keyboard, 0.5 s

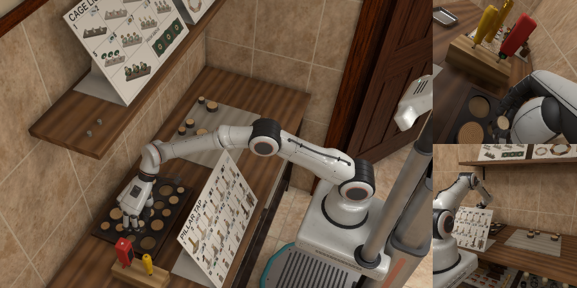R -274 1459 919, -2 100 -4, -56 -4 -82, 24, tips 22 42 177, 34 86 179, 9 89 178, -15 61 79, -31 60 72. Base. Camera 1523, 1 74 67, 100 -1 0

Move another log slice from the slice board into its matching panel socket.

> d1 f20 s1 x15
